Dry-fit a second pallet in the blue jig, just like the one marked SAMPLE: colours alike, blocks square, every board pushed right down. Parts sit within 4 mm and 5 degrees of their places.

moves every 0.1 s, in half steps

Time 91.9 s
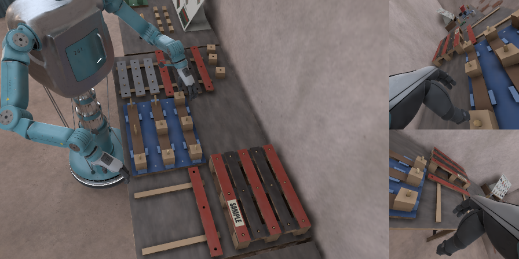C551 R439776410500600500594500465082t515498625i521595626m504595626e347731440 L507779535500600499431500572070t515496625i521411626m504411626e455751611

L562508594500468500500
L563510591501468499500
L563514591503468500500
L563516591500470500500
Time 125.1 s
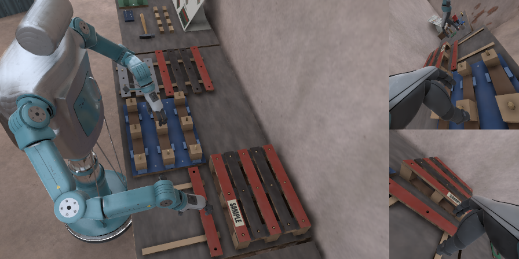C551 R516776374500600500599500515082t515498625i521595626m504595626e421731356 L471776487500600500431500573071t515496625i521411625m504410625e426752566

L508504549500488500500
L510506580500480500500
L510506598500476500500
L505506608500474500500
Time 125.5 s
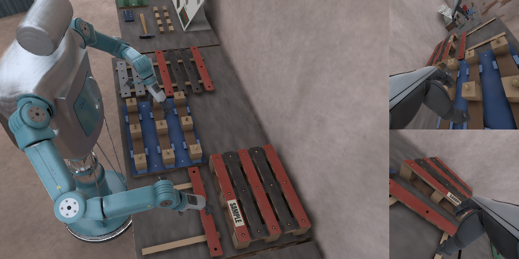C551 R516776374500600500599500515082t515498625i521595626m504595626e421731356 L473777504500600500421500562074t515498625i521409625m504409625e419749576

L501506612500474500500
L492508611500472500500
L488510610500472500500
L479512609500472500500
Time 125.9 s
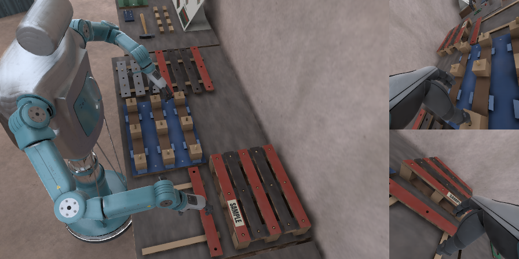C551 R516776374500600500599500515082t515498625i521595626m504595626e421731356 L472778525500600499412500547074t515498625i521409625m504409625e405737592

L472512607501472499500
L466514594503476500500e452388554
L465514582503478500500e485358546
L465514572500480500500
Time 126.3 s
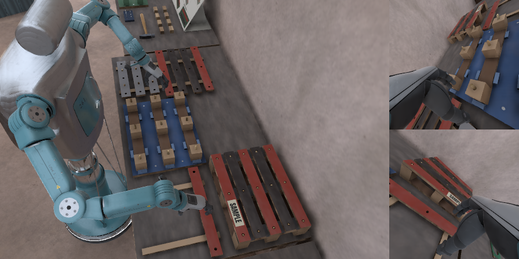C551 R516776374500600500599500515082t515498625i521595626m504595626e421731356 L465781547501600500404500528074t515498625i521409625m504409625e395713604

Re499500499 L460514563500482500500e546330510
L453514558499482501500
L446514569499478501500
L430518575499474501500
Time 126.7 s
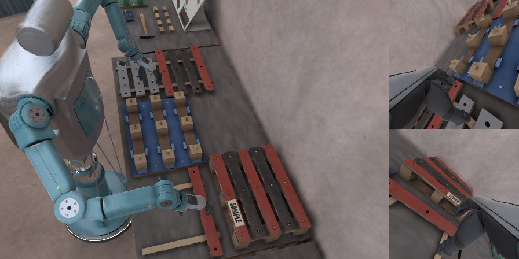C551 R516776374500600500599500515082t515498625i521595626m504595626e421731356 L457784558500600500401500517074t515498625i521409625m504409625e401685604

L420520576501472501500
L415520570501472501500
L410520564500472500500
L405522558500472500500
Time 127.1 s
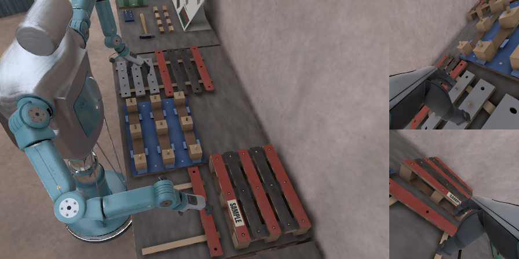C551 R516776374500600500599500515082t515498625i521595626m504595626e421731356 L440788574500600500400500497074t515498625i521409625m504409625e394678604

L403524554501474501500
L405526547501474501500
L421528535501478501500
L446532521500486500500
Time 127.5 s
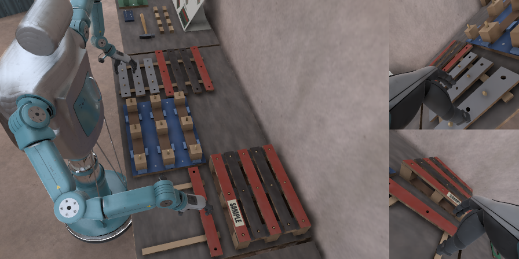C551 R516776374500600500599500515082t515498625i521595626m504595626e421731356 L419794584501600500403501478074t515498625i521409625m504409625e391679604

L470528511
L488516505501498501500
hold
hold
